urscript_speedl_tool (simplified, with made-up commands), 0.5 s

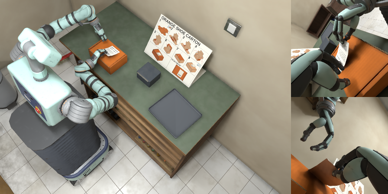R -214 1372 1052, 62 50 60, 37 -87 34, 0, tips 13 36 103, 18 43 105, 3 44 104. L -241 1361 1160, 8 99 9, -70 -1 72, 22, tips 13 -22 105, 18 -56 105, 3 -56 105. Base. Camera 1503, 3 88 47, 100 -4 0

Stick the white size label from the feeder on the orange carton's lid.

right: speedl(in_tool([-0.003, -0.057, 0.012, 0.00, 0.00, 0.00]), a=5)
right: rq_move(254)
right: set_thumb([0.000, 0.000, 0.000])
right: set_index([0.000, 0.000, 0.000])
right: set_middle([0.000, 0.000, 0.000])
left: speedl(in_tool([0.023, -0.168, 0.060, 0.00, -0.01, -0.02]), a=5)
left: rq_move(186)
left: set_thumb([0.000, 0.000, 0.000])
left: set_index([0.000, 0.000, 0.000])
left: set_middle([0.000, 0.000, 0.000])
set_base([0.000, 0.000, 0.000])
